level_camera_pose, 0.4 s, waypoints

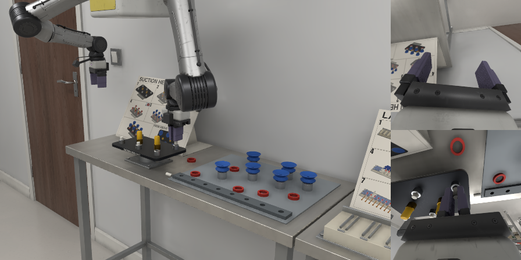R -66 387 1335, 0 100 0, 74 0 -68, 10. L -437 258 1745, 0 100 0, -50 0 86, 94. Base. Camera 489, 0 26 97, 100 -1 0
R483597584500600500574500432010 L391564686500600500450500586094 B500500500

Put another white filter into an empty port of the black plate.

R484599584501600500574500432000 B500500499
